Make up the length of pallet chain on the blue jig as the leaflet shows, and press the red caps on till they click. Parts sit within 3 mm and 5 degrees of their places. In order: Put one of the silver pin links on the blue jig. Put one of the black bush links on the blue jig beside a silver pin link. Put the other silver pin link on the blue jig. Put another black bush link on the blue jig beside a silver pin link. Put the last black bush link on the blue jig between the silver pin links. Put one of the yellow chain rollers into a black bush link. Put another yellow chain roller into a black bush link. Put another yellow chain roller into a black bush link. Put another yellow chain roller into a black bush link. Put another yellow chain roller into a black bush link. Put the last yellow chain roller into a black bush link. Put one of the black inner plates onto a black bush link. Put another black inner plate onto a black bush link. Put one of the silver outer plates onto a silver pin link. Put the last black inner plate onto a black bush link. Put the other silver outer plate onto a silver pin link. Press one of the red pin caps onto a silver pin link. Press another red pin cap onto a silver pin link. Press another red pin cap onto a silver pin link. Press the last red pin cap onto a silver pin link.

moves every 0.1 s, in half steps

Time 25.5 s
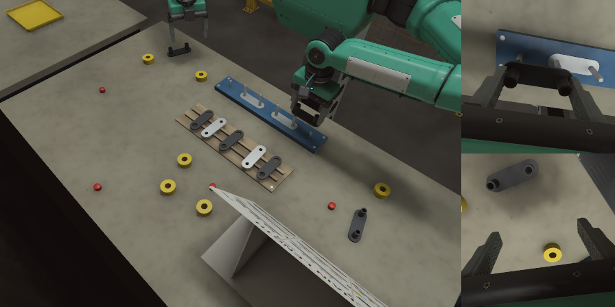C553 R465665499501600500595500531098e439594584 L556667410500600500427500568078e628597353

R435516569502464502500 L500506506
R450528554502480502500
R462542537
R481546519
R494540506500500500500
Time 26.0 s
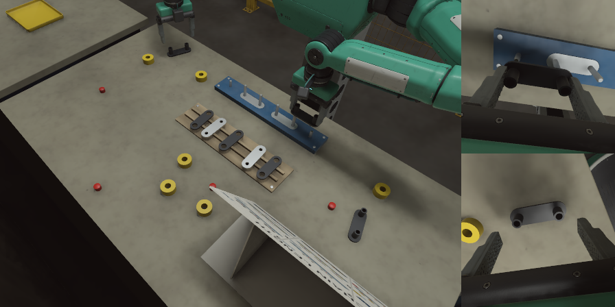C553 R455675509500600500590500543098e449604601 L556667410500600500426500568078e627598353

R500524502
hold
R502498500500500502500
hold
hold
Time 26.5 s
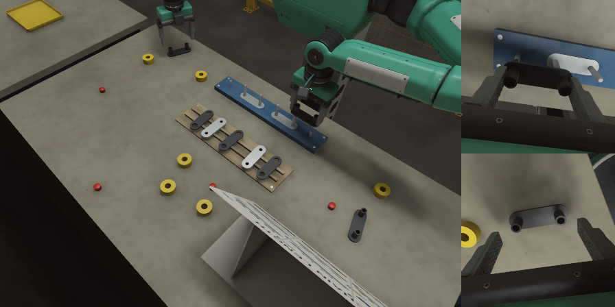C553 R455677509500600500590500543098e449604600 L556667410500600500426500568078e627597353

hold
hold
R504498500 L504498500
L504500498
hold
R502498500
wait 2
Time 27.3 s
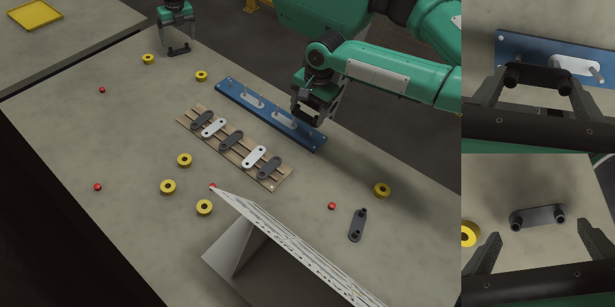C553 R455677509500600500590500543098e449604600 L556667410500600500426500568078e627598353

R502510502 L502506500
R500522504500498500500 L502516500
R500528504 L502518500
R500528502 L502514500
R502528502
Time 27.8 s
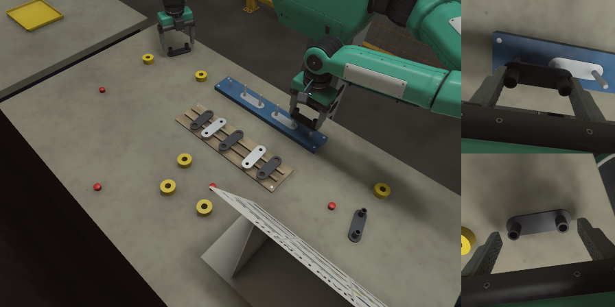C553 R455682509500600500590500544098e448604599 L556671410500600500426500568078e627600353

R502524502
R502514502 L502498502
hold
hold
R502498500500500500470
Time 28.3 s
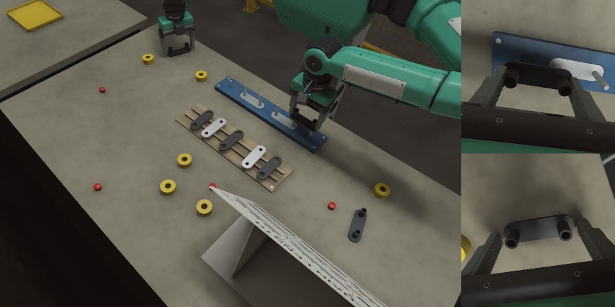C553 R455686510500600500590500544098e447604599 L556671410500600500426500568078e627600353

hold
hold
hold
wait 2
R502478502 L502508502
R502454502 L502518502
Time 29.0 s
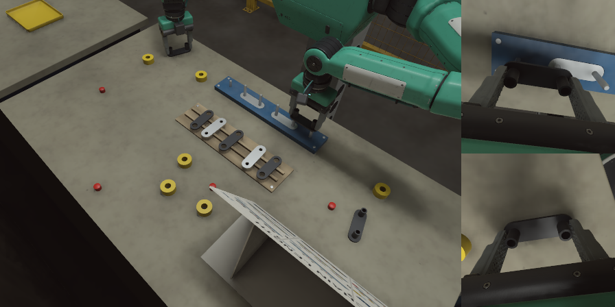C553 R455685510500600500590500544078e448604599 L556672410500600500426500568078e627600353

R504424500 L502524502
R508406495500498500500 L502524500
R526410476500490500500 L504524500
R547434455500476500500 L504524500
R560462438502454502500 L504520500
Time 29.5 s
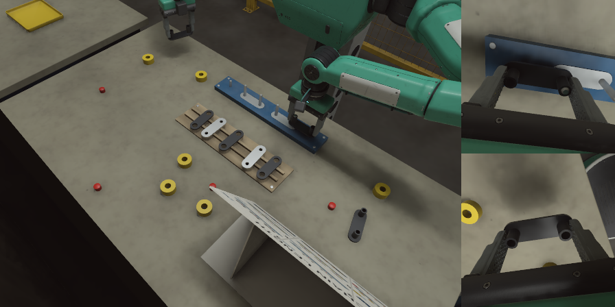C553 R460665505500600500586500552078e446601596 L556678410500600499427500568078e626604353

R566480433502434500500 L502516500502500500514
R568492433500424500500 L502508500
R568496433500420500500
R566498433500420500500
R565498431500422498500e469466368 L502494502
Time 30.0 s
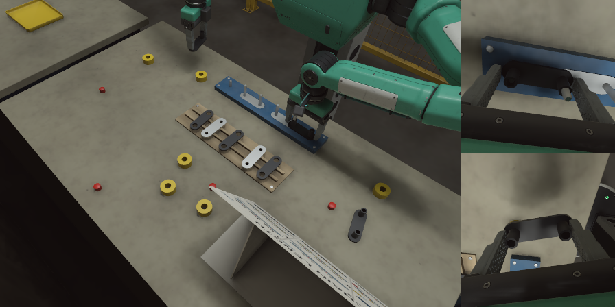C553 R476662487499600500536500593078e432592567 L556681410500600500427500568092e626606353

R567498431500422498500 L502478502e500484498
R565496431500422500500 L504458498
R568498433500422500500 L507434487
R566500433500424500500 L512424471500496500505
R565502431500422500500 L520438444500474500500
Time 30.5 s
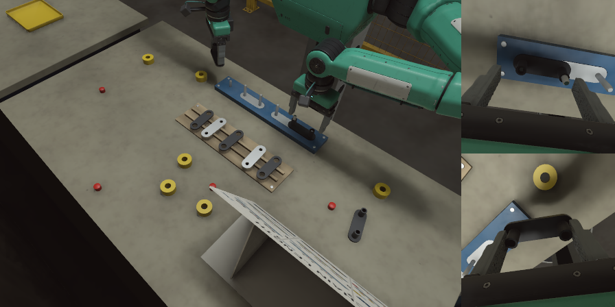C553 R494663469500600500467499594078e429585531 L557669407500600500426500567097e631599354

R566504433500424500500e520492378 L529464424500450500500
R562510438500438500500 L534484411500434500500e588496522
R554518444500456500500 L534492407500426498500
R537526461500478500500 L532496410500424498500
R521530481 L532500412500424498500
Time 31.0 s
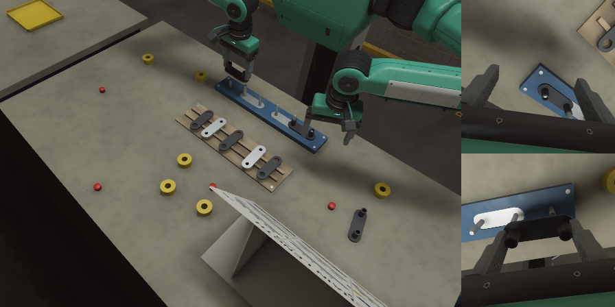C553 R508666454500600501427499568078e435586504 L564664387500600501403500523097e653598359

R508520493 L532500412498422500500
L532498414498424500500
R500498504 L532496412498424500500e535502518
R500498504 L532498412500426498500e529498514
L532500412500424498500e519500511
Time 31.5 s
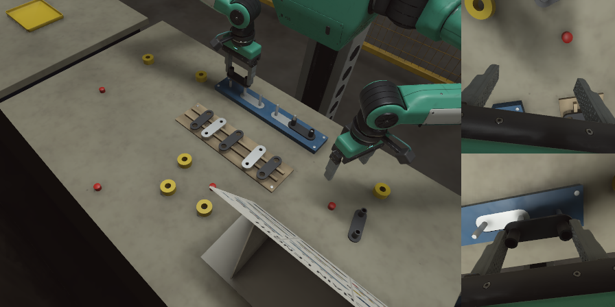C553 R510669452499600500427499568078e435588501 L574664361500600501414500449097e666600364

L530502414498426498500e519506509
L530506416498430500500e513504507
L529514422498440500500
L524528436498464500500
L515540455498488500500
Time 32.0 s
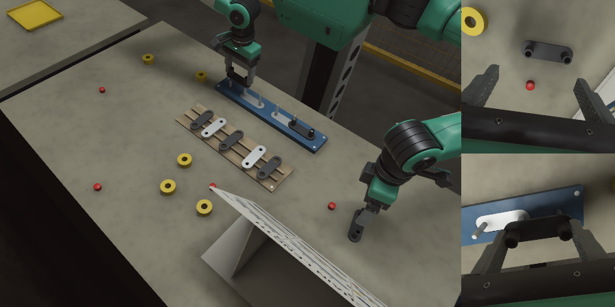C553 R510670452499600500427499568078e435588502 L581668339500600501454501411097e669601366

L508544477
L502540496
L500522504
L500506504
hold
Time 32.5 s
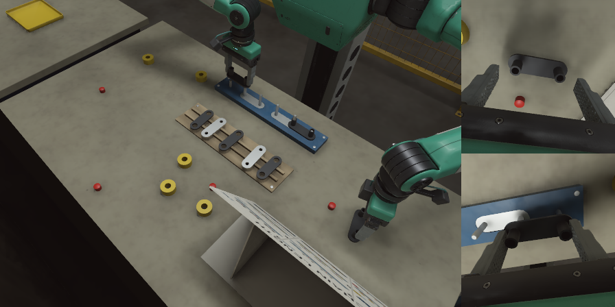C553 R509670452499600500427499568078e435588502 L583676336500600500455500411097e669603366

hold
hold
L498496502
R498498504 L496496504
hold
L498496504
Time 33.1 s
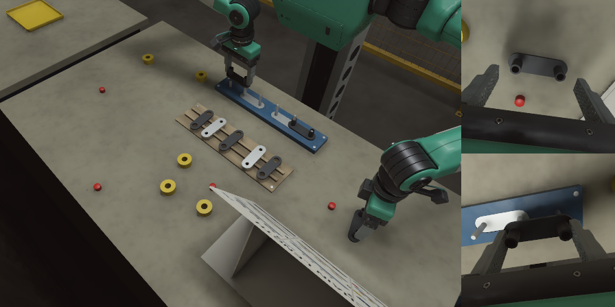C553 R509670453499600500427499568078e435588502 L582676336500600500454500411097e668603366

hold
hold
R500504504 L500510504
R498508506 L500522506
R498510504 L500528506
R500508502 L500528504
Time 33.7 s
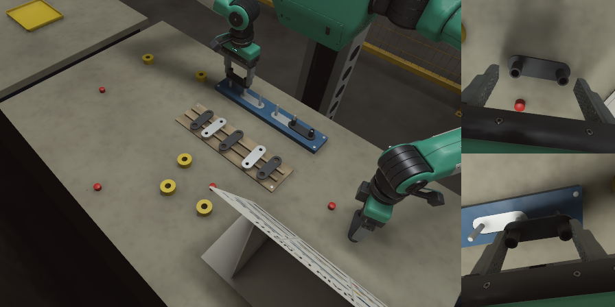C553 R509671453499600500427499568078e435589502 L582679337499600500454500411097e668604366

L500528502
L500524502
L500514504
R500498504
hold
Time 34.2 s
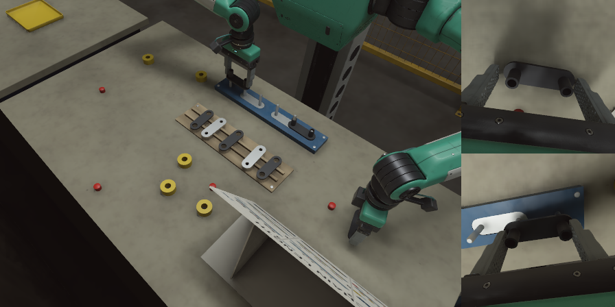C553 R509672453499600500427499568078e435590502 L582685337500600500454500411097e667605365

L500496502500500500470
hold
hold
hold
hold
hold
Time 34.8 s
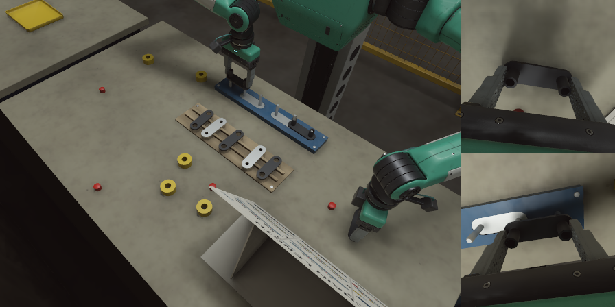C553 R509672453499600500427499568078e435590502 L582685337499600500454500411078e667605365

R500508502 L500478502
R500518502 L500456502
R500524504 L500424502e504480504
R500524504 L497404508500502500500
R500524504 L481408537500510500500
